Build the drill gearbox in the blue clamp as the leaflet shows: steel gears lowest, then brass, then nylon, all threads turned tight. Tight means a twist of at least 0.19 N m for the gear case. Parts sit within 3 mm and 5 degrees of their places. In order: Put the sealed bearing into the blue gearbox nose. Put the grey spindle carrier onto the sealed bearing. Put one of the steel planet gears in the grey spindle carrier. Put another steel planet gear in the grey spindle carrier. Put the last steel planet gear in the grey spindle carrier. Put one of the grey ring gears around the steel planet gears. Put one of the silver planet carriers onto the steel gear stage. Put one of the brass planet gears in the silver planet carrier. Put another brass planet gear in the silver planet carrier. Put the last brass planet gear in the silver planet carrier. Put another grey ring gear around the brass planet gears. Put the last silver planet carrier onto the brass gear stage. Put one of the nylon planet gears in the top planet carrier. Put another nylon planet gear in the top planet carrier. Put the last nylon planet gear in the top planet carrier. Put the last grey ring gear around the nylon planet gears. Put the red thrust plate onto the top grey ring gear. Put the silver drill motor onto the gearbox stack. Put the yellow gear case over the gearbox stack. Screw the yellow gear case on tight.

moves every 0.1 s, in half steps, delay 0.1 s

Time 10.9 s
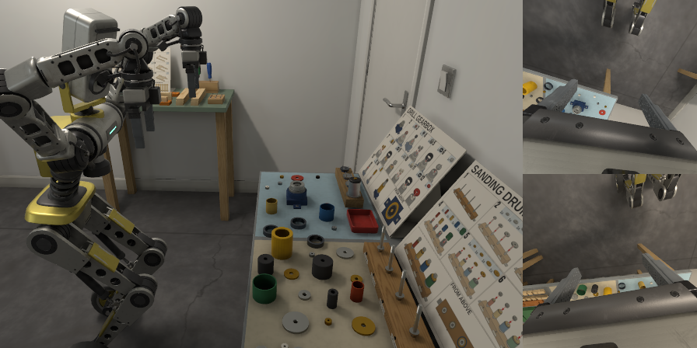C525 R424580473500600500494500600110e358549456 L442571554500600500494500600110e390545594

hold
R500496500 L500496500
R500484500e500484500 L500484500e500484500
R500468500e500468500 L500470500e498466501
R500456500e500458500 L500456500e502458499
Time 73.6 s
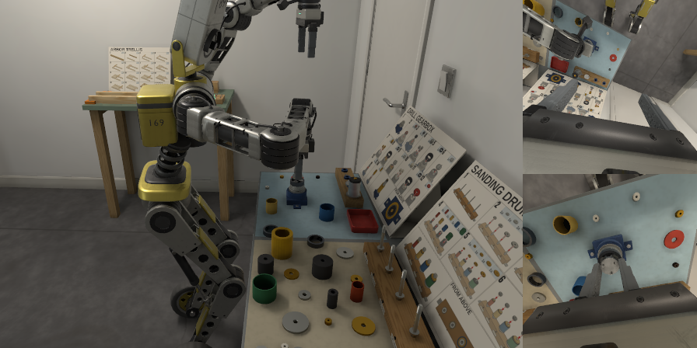C525 R524631526500600500505500600031e505580456 L530543561500600500486500599110e474517596

R500514500
hold
hold
R500500500
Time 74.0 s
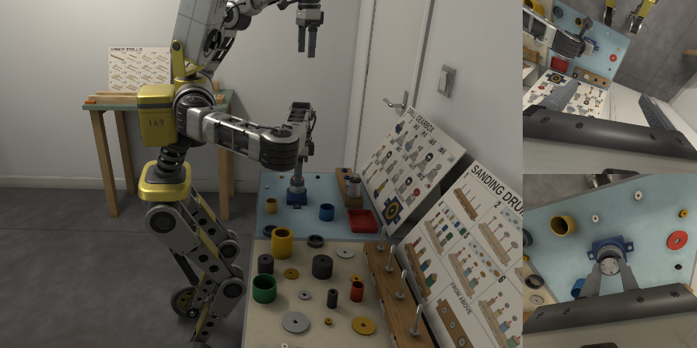C525 R524634526500600500505500600031e505581456 L530543561500600500486500599110e474517596

hold
R500500500500500500510
hold
hold
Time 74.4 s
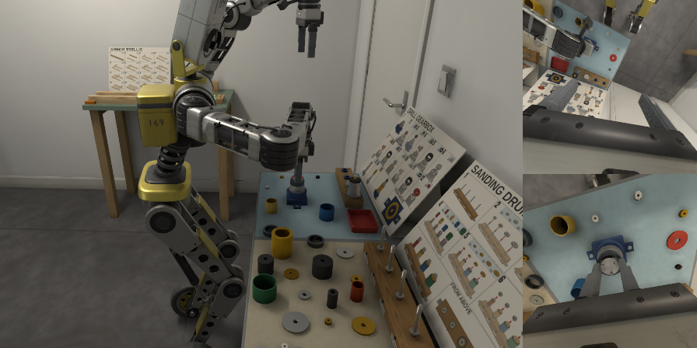C525 R524634526500600500505500600031e505581456 L530543561500600500486500599110e474517596

hold
R500498500
R500486500
R500472504500498500500
R494472526500492500500e518482520
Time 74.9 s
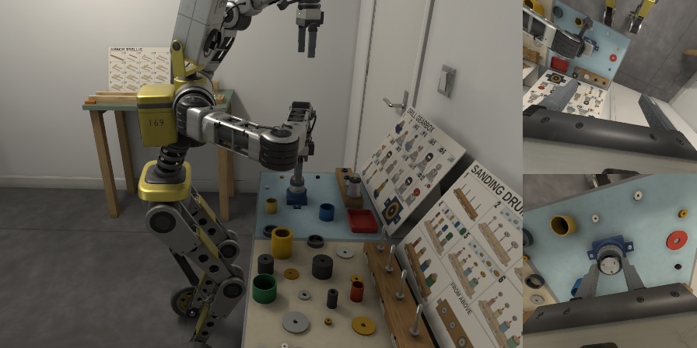C525 R524633526500600500505500600041e505580456 L530543561500600500486500599110e474517596

R486480552500484500500
R480490578500472500500
R477496593500464500500
R474498604500462500500
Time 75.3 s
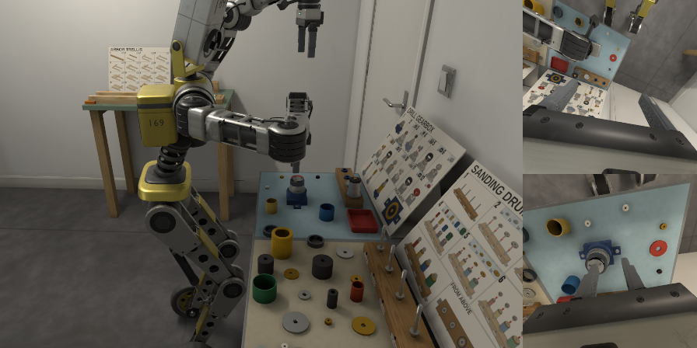C525 R522628533500600500496500600041e511578465 L530543561500600500486500599110e474517596

R473500605500462500500
R475506597500462500500e533498599
R479516584500464500500e522502584
R485536562503476501500e511518560
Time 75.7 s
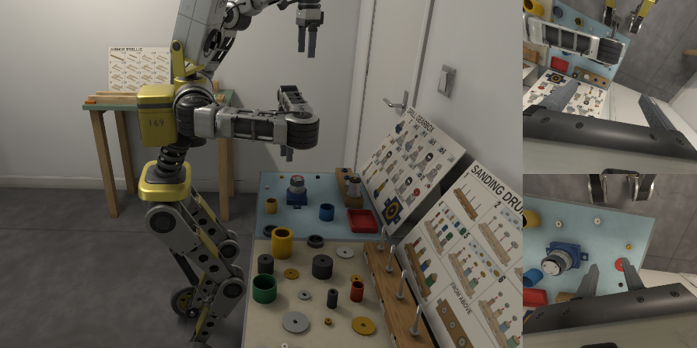C525 R516628558500600499465501594041e521578486 L530543561500600500486500599110e474517596

R489554541501490502500e506528538
R495548519
R499532507502500499500
R501518502
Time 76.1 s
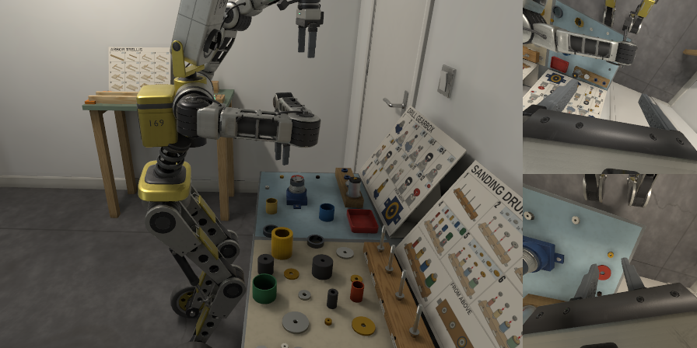C525 R514637567499600499455500589041e523582496 L530543561500600500486500599110e474517596

R499510498
R499504498
hold
hold
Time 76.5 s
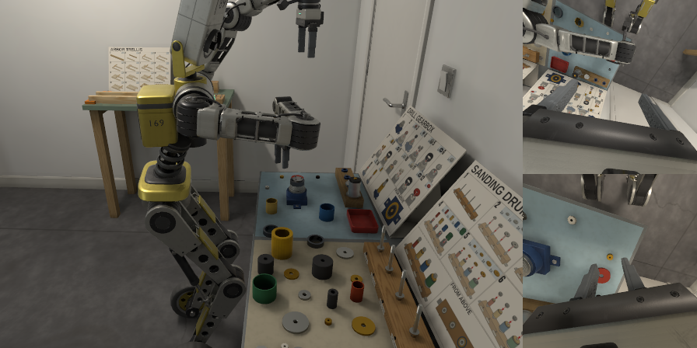C525 R514640568500600500455500589041e523584496 L530543561500600500486500599110e474517596

R500522500500500500481
R502542499
R502548499
R502542499
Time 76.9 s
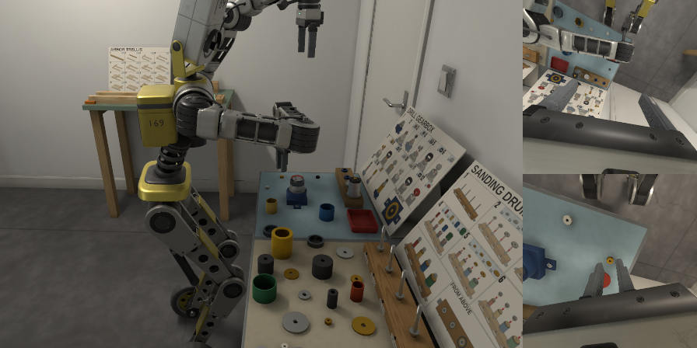C525 R514646568500600500454500589022e522586496 L530543561500600500486500599110e474517596

R500532500
R498524501
hold
R500504500
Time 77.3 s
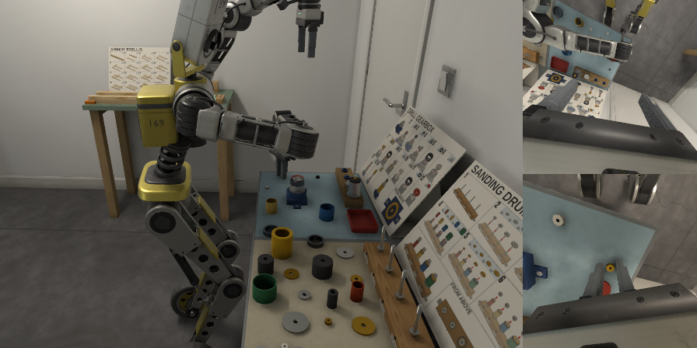C525 R514652568500600500455500589022e522590496 L530543561500600500486500599110e474517596

hold
hold
R500500500500500500478
hold
hold
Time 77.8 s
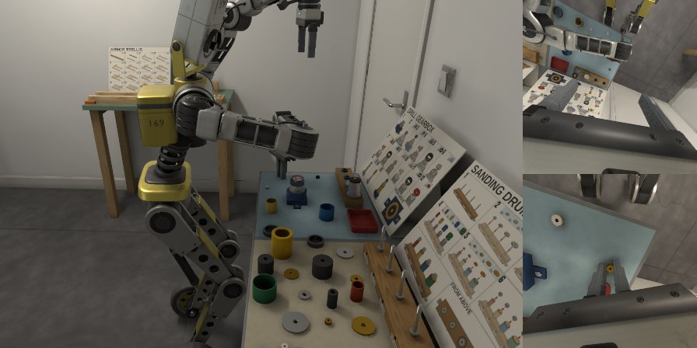C525 R514652568500600500455500589012e522590496 L530543561500600500486500599110e474517596

hold
R500490500
R500476500
R500454500
R502430499
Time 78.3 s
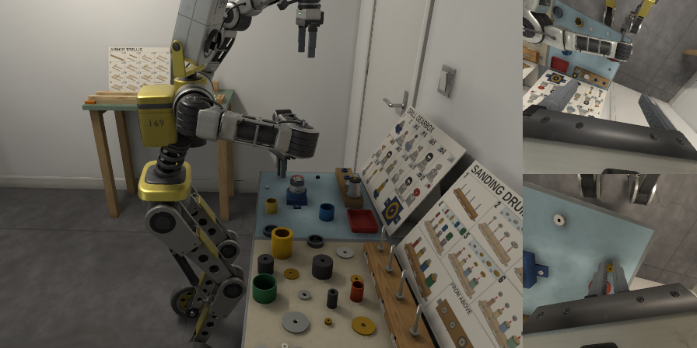C525 R514650568500600500455500589012e522589496 L530543561500600500486500599110e474517596

R502414492
R505408476498498501500e502446478
R508422457498488501500
R512448436500476500500
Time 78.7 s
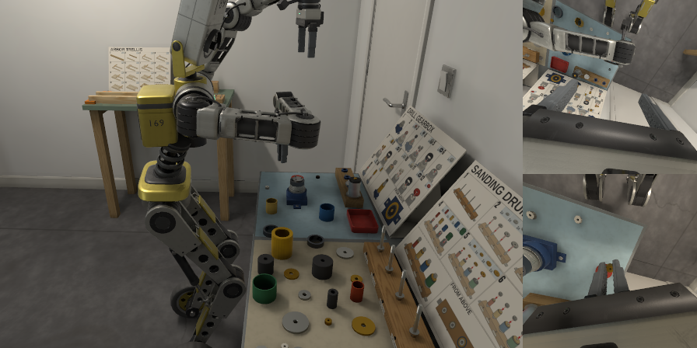C525 R515633565500600500454500589012e522580493 L530543561500600500486500599110e474517596

R514476416500468500500
R519492404500466500500
R519500400498466501500
R518504398498466501500
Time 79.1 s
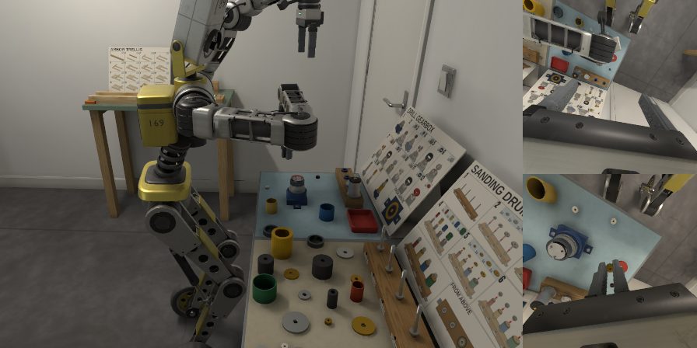C525 R518626548500600501436500577012e518577476 L530543561500600500486500599110e474517596

R518504407498468501500
R516504422500474500500
R510502444499480498500e464494456
R507502464499488498500
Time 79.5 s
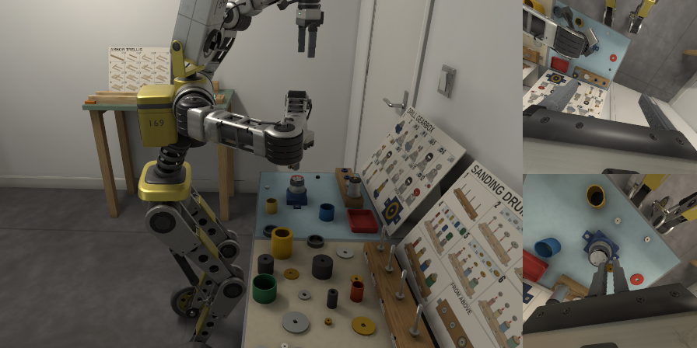C525 R521626531500600501422499562012e507578458 L530543561500600500486500599110e474517596

R504500479498492501500
R502502487
hold
R501500497
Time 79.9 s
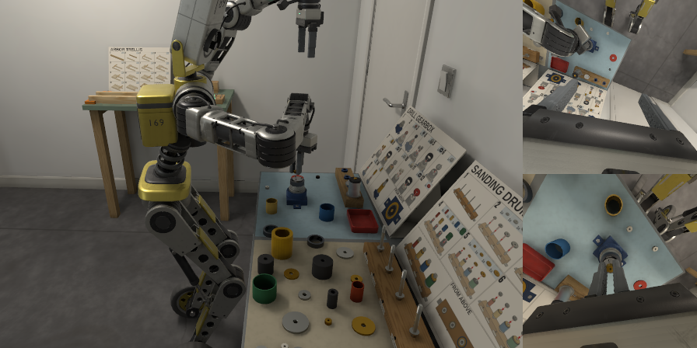C525 R522627523500600500417500555012e503578454 L530543561500600500486500599110e474517596

hold
hold
hold
R501512502
R498522501
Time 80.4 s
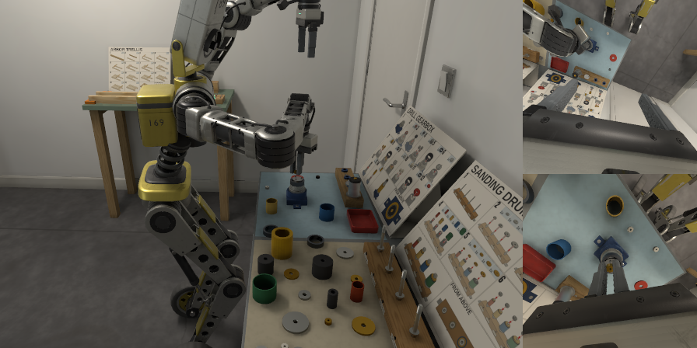C525 R522627523500600500417500555012e503578454 L530543561500600500486500599110e474517596

R498522501
R500516500
R500514500
R500512500
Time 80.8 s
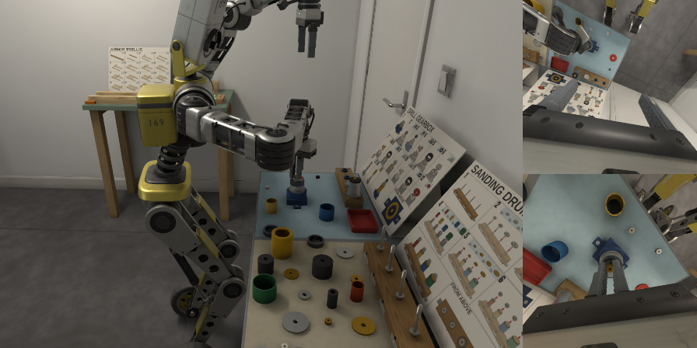C525 R522631523500600500417500555012e503579454 L530543561500600500486500599110e474517596

R500508500
hold
hold
hold
R500500500500500500510
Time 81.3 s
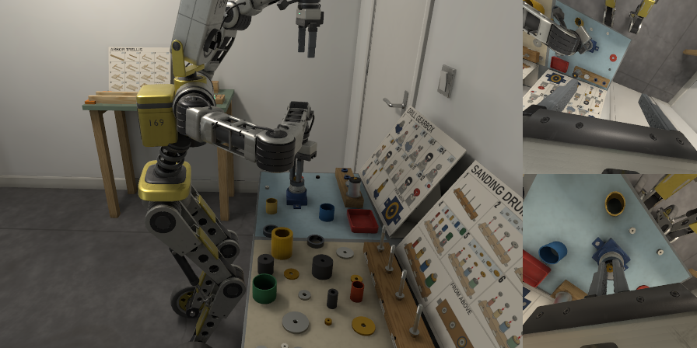C525 R522633523500600500417500555012e503580454 L530543561500600500486500599110e474517596

hold
hold
hold
R500492500
R500476500
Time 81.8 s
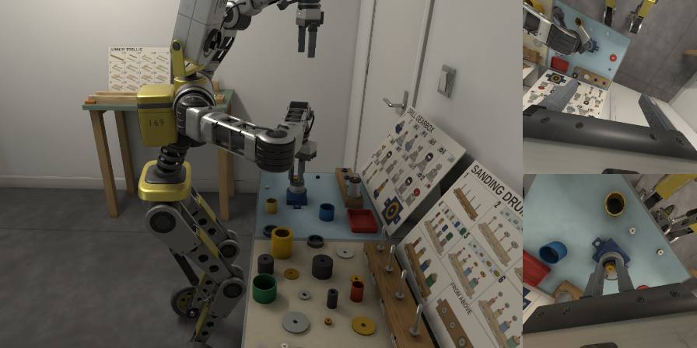C525 R522633523500600500417500555022e503580454 L530543561500600500486500599110e474517596

R502470483
R503476452500504500500
R503484432500512500500
R504492431500524500500
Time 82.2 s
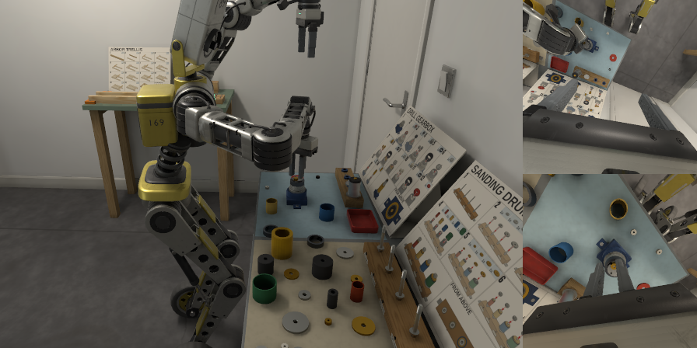C525 R523628518500600500417500556022e499578450 L530543561500600500486500599110e474517596

R504498426500534500500
R505500412500536500500
R506500398500534500500
R506500393500534500500
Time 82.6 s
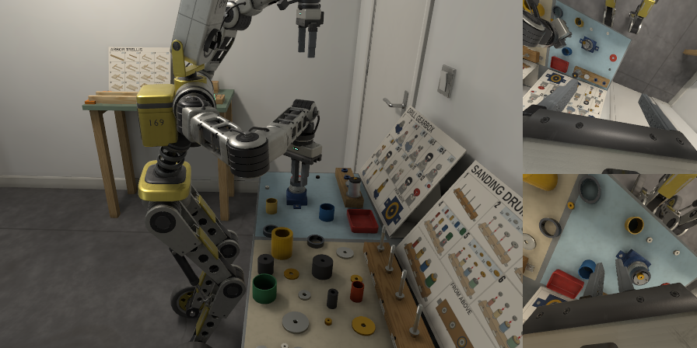C525 R523626502500600500431500573022e485578440 L530543561500600500486500599110e474517596

R507500395500534500500
R507500395498534501500
R508500392497534499500
R506500393497534499500
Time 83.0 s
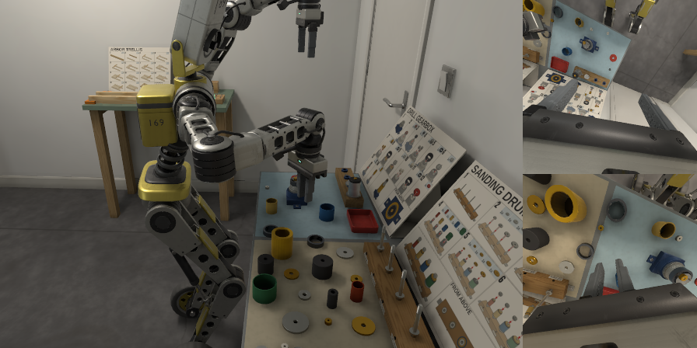C525 R525626479500600501452499588022e469576433 L530543561500600500486500599110e474517596

R507500395500534500500
R507500395500534500500
R506500393500532500500
R506500393497532499500e479502496
